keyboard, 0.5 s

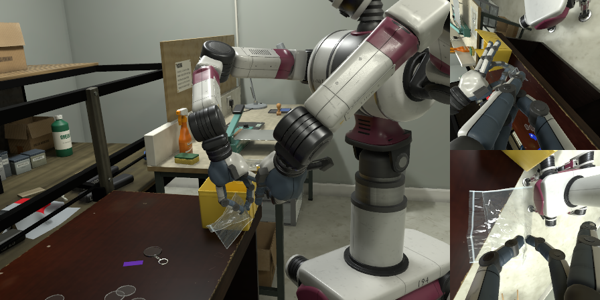R 21 423 958, 31 94 11, 88 -33 34, 0, tips 0 -10 146, 23 94 136, 0 8 148, -23 91 138. L 78 341 793, -16 74 65, 17 67 -72, 0, tips 0 -25 136, 23 -9 156, 0 -32 156, -23 -9 156. Camera 1292, -2 28 96, 100 6 0

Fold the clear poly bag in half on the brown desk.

R> d27 f15 s8 i2 e15 l13 L> middle 0 -3 1
